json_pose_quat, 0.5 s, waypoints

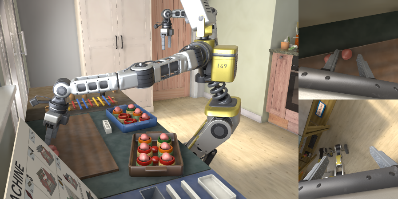R 349 -308 311, 0 0 -100, 0 -100 0, 110. L 473 686 73, 32 12 -94, 36 -93 0, 47. Base. Camera -219 1365 502, 37 -88 -30, -92 -38 -2
{"right": {"position": [0.349, -0.308, 0.311], "rotation": [0.000, -1.000, 0.000, 0.000], "gripper": 0.110}, "left": {"position": [0.473, 0.686, 0.073], "rotation": [0.031, -0.969, -0.178, -0.170], "gripper": 0.047}, "base": [0.000, 0.000, 0.000]}

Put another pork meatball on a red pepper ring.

{"left": {"position": [0.474, 0.689, 0.045], "rotation": [0.032, -0.969, -0.178, -0.169], "gripper": 0.043}}
